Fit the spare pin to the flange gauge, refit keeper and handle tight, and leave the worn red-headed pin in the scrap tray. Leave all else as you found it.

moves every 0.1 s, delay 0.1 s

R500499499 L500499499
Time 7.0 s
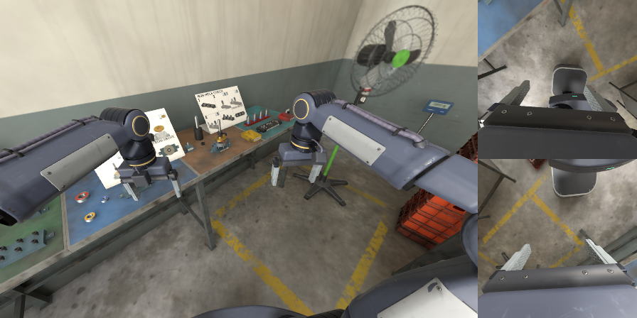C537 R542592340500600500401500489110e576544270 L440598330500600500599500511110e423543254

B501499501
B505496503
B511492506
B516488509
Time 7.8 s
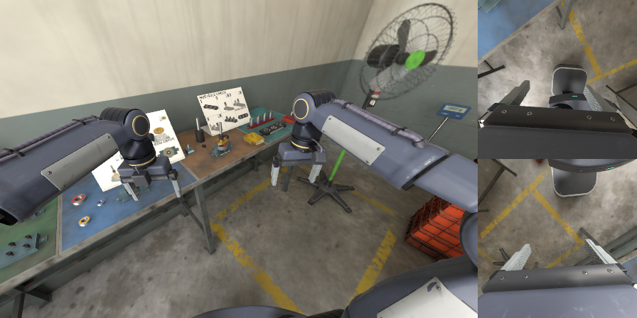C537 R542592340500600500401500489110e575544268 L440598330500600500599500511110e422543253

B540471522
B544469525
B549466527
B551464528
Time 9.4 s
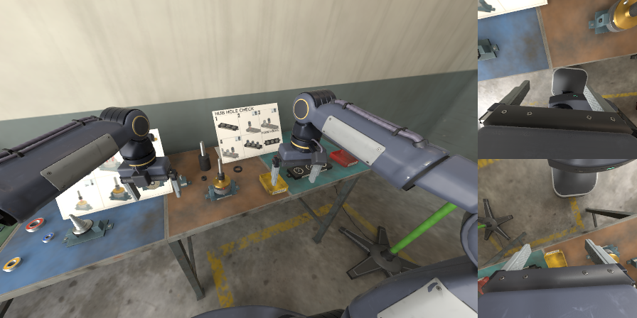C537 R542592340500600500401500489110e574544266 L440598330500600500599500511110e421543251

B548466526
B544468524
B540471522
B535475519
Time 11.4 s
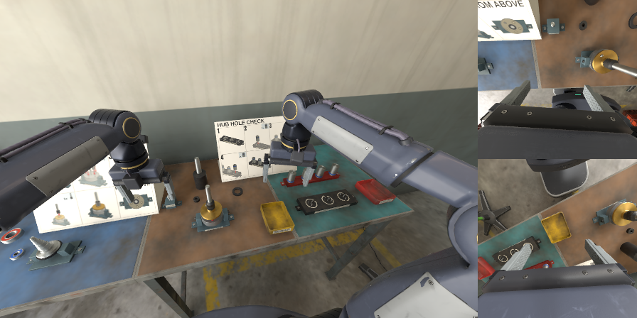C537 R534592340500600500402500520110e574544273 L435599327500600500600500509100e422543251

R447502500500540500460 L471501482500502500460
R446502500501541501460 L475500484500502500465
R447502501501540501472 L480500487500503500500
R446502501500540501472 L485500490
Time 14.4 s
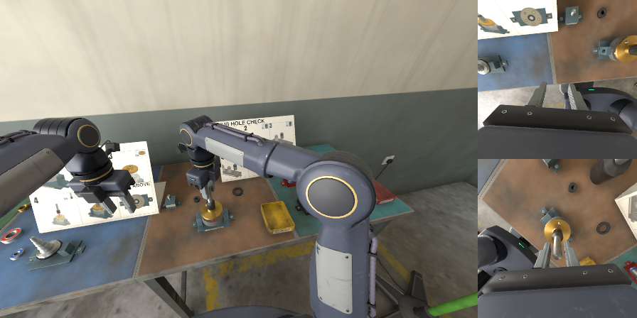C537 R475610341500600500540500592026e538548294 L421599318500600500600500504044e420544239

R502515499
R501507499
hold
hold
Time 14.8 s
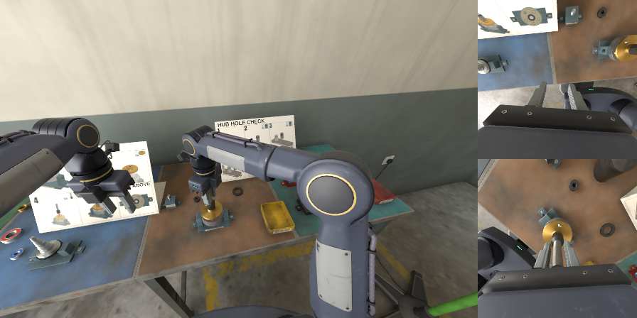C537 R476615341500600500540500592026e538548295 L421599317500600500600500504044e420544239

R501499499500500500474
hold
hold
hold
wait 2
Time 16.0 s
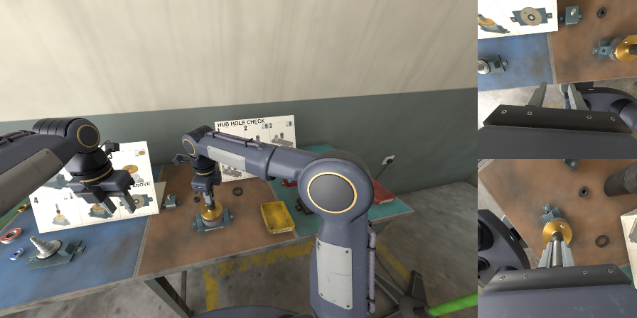C537 R476615341500600500505500600016e540549297 L421599317500600500600500504044e420544239

R501499499500439500500e509506512
R501499499500440500500
R501499498500439500500
R501499498500439500500
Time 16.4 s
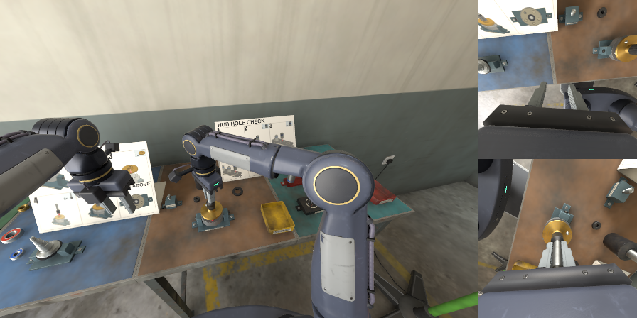C537 R476615341500600500425500567016e543551301 L421599317500600500600500504044e420544239

R501499498500440500500
R501499498500439500500e507509513
R501499498500439500500
R501499498500440500500
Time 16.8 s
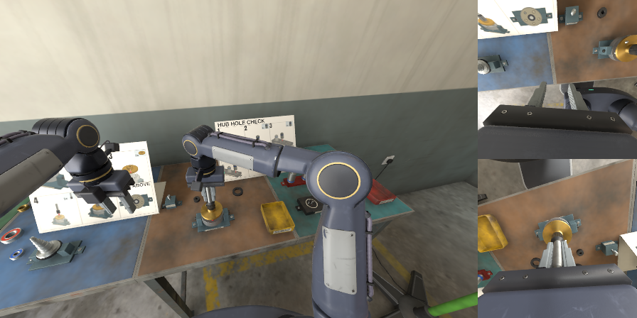C537 R475615341500600500402500482016e546554306 L421599317500600500600500504044e420544239

R502499498500439500500
R502499498500440500500
R502499498500439500500e505511514
R502499499500441500500
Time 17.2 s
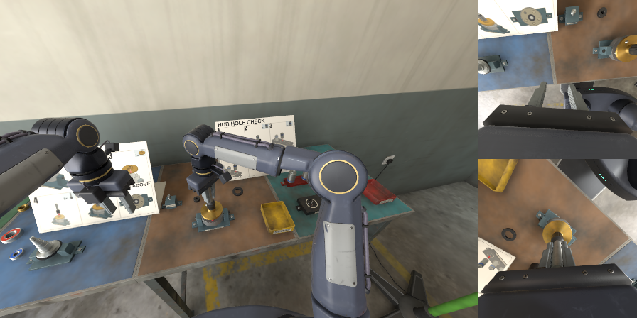C537 R476615341500600500453500412016e548557310 L421599317500600500600500504044e421544239

R502499499500440499500
R502499499500439499500
R502499499500439500500e503513513
R502499499501439500500
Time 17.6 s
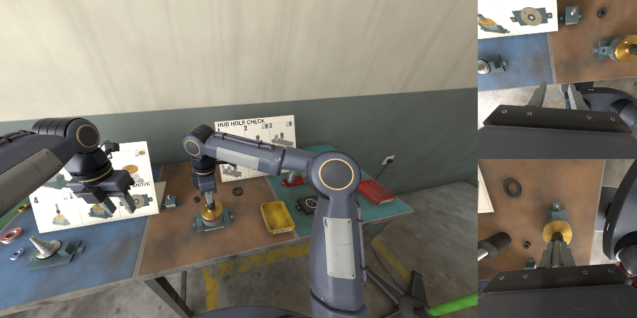C537 R475615341500600500528500404016e549562315 L421599317500600500600500504044e420544239

R502499499501439500500
R502499499501440500500e501513512
R502499499501439500500
R502499499501439500500
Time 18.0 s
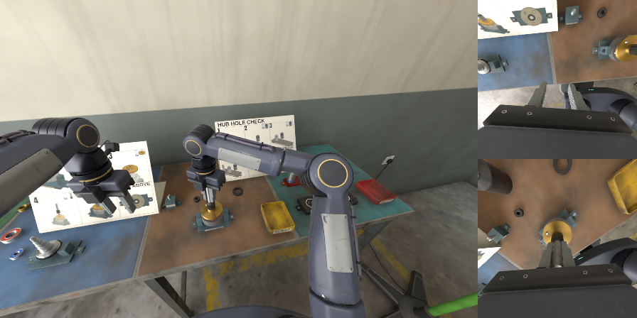C537 R476615341500600500596500473016e550567320 L421599317500600500600500504044e421544239

R501499499501440500500e500513511
R501499499501444500510
R501499499500464500507
R501500499500487500500
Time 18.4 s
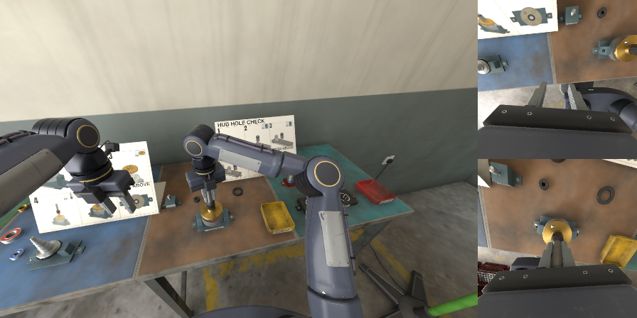C537 R475615341500600500582500557016e550573325 L421599317500600500600500504044e420544239

hold
hold
hold
R501499499
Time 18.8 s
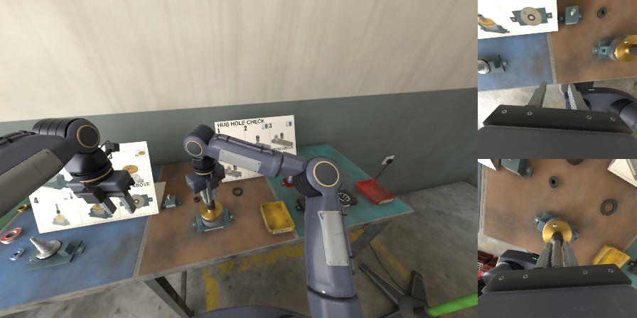C537 R476615341500600500575500566023e550574326 L421599317500600500600500504044e420544239

hold
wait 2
R501499499501525500500
R501499499501550500500e500490493
R500499499500560501500
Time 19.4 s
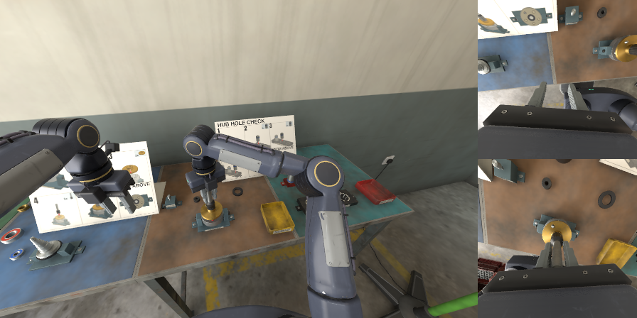C537 R476615341500600500583500555023e550572325 L421599317500600500600500504044e420544239

R500500499500559501500
R501499499500560500500
R501499499500560500500e498489490
R501499499500561500500
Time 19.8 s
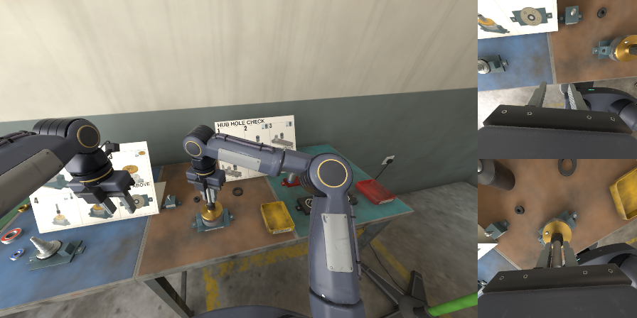C537 R476615341500600500595500470023e550567320 L421599317500600500600500504044e420544239

R501499499500561500500
R500499499500559500500
R501499499500559500500e497491491
R501499499500560501500
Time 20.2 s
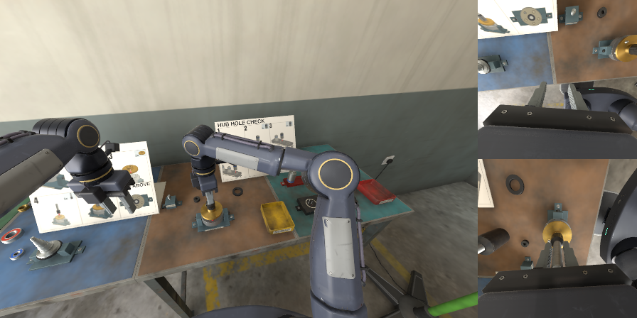C537 R475615341501600500525500403023e549562315 L421599317500600500600500504044e420544239

R501499500500560501500
R500499499500559500500
R500499499500560500500e495493490
R501499499500560500500
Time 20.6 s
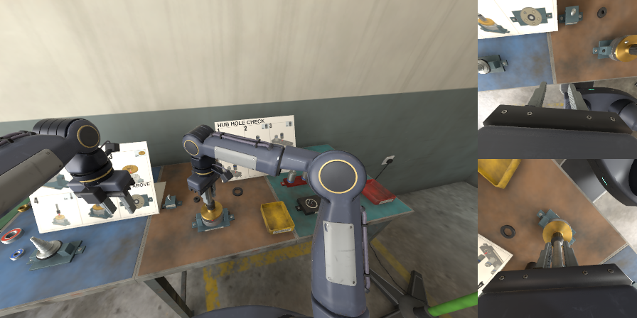C537 R475615341500600500439500420023e547557310 L421599317500600500600500504044e420544239

R501499500500560500500
R501499499500560500500
R501500499500560500500
R501499499500559500500e495494492
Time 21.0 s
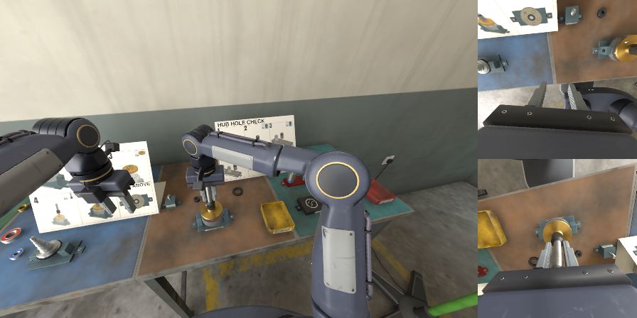C537 R475615341500600500400500498023e545554305 L421599317500600500600500504044e420544239

R501499499501560500500
R501500499501560500500
R500499499500556501478
R501499499500535501500
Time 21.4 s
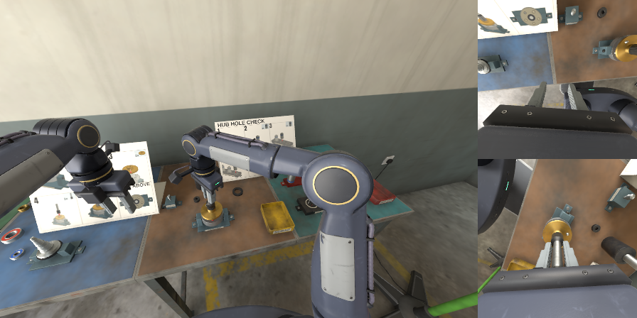C537 R475615341500600500436500577023e542551301 L421599317500600500600500504044e420544239

R501499499500512500500
hold
R501500500500496500500
R501500500500475500500
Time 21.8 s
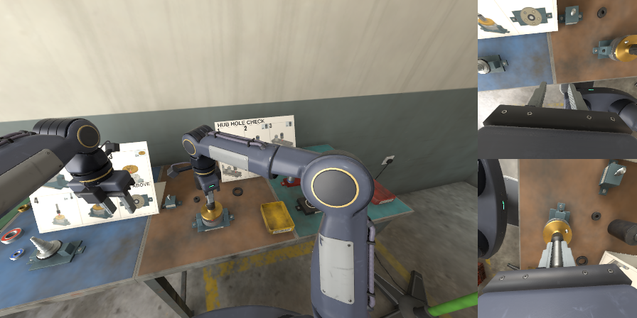C537 R475615341500600500453500588016e541550299 L421599317500600500600500504044e420544239

R501499500500452500500e507506511
R501499500500441500500
R501499500500440500500
R501499500500440500500
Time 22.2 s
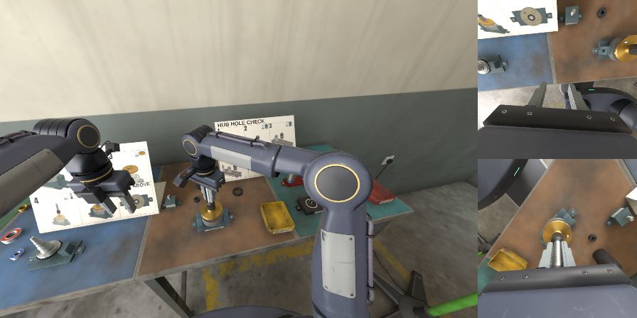C537 R475615341500600500407500538016e543552303 L421599317500600500600500504044e420544239

R501499500500440500500
R501500500500439500500e506510513
R501500500500438500500
R501500500500438500500
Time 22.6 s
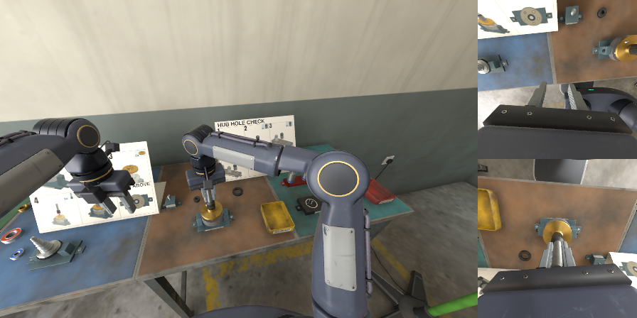C537 R475615341500600500413500451016e546555307 L421599317500600500600500504044e420544239

R500500500500439500500
R500500500500440500500e505511513
R500500500500440500500
R500500500500440500500
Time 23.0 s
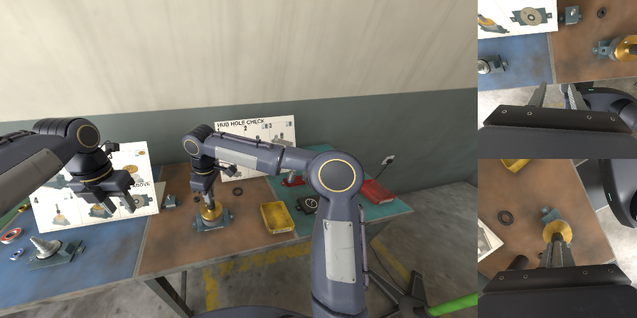C537 R475615341500600500484500401016e548559312 L421599317500600500600500504044e420544239

R500500500500439500500e504512513
R500500499500440500500
R501500499500439500500
R501500499500439500500e502514513
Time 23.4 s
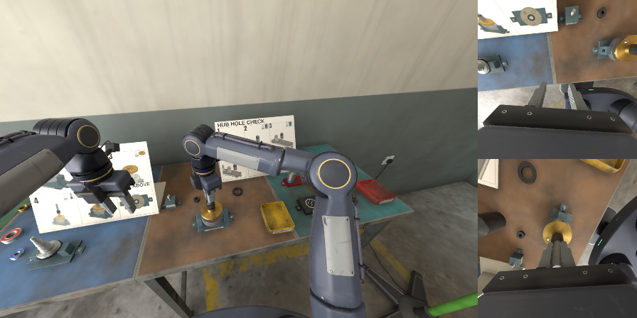C537 R475615341500600500568500426016e549563317 L421599317500600500600500504044e420544239

R501500499500440500500
R500500499500440500500
R501500499500441500500e500514511
R501500499500440500500
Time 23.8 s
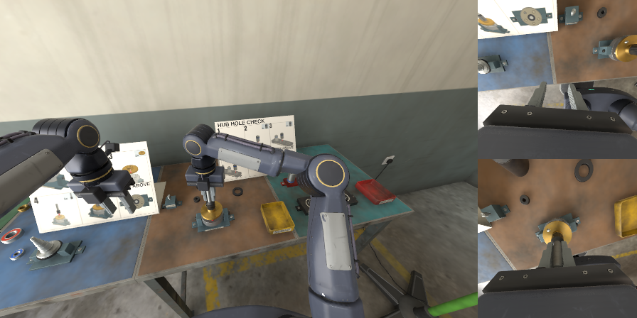C537 R475615341500600500600500496016e550569322 L421599317500600500600500504044e420544239

R501500499500444500510
R501500499500465500507
R501500499500488500500
hold
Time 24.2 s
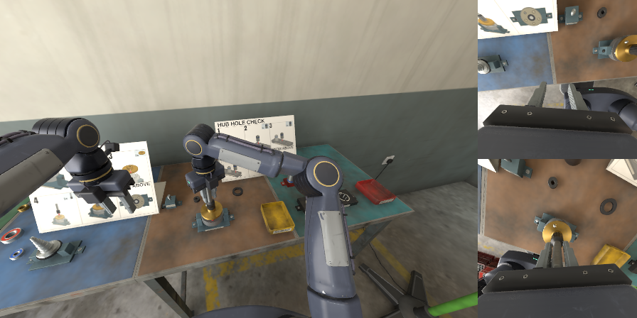C537 R475615341500600500576500565023e550573325 L421599317500600500600500504044e420544239

hold
hold
hold
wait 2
R501499499500525500500e500498498
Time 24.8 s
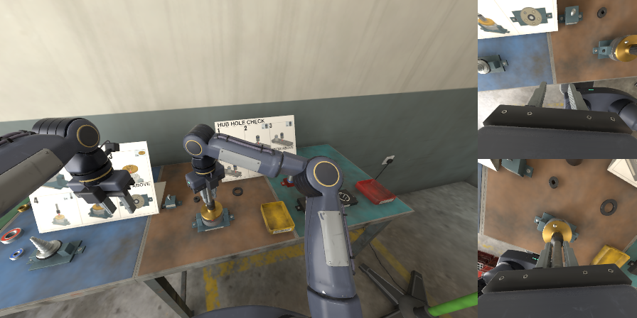C537 R475615341500600500575500566023e550573325 L421599317500600500600500504044e420544239

R501499499500550500500
R500499499501559500500
R500499499501560500500e499488491
R501499499500561500500
